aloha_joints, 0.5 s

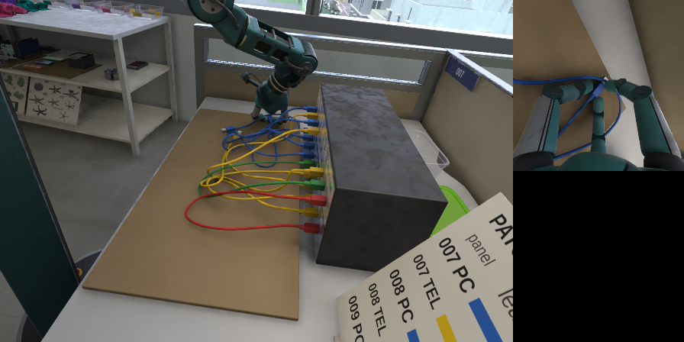R joints 16 37 31 24 -95 -20, 548 -5 28, 39 45 -81, 92 -26 30, 23, tips 0 -19 151, 17 10 153, -17 10 152. Torso joints 731. Base. Camera -40 -687 442, 52 64 -57, 81 -59 7
[0.276, 0.647, 0.544, 0.422, -1.666, -0.347, 0.15, 0.000, -0.019, 0.151, 0.017, 0.010, 0.153, -0.017, 0.010, 0.152, 0.731, 0.000, 0.000, 0.000]

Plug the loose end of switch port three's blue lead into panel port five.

[0.277, 0.674, 0.471, 0.421, -1.627, -0.365, 0.09, 0.000, -0.017, 0.153, 0.009, 0.005, 0.152, -0.016, 0.009, 0.152, 0.730, 0.000, 0.000, 0.000]
